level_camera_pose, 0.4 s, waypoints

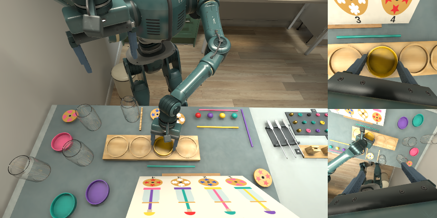R -120 273 313, 0 100 0, -89 0 -45, 103. L 13 669 244, -8 94 -33, -97 0 26, 83. Base. Camera 726, 2 84 53, 100 -2 0
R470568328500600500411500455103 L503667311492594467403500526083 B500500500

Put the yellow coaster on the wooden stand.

L503667311491594467403500526094
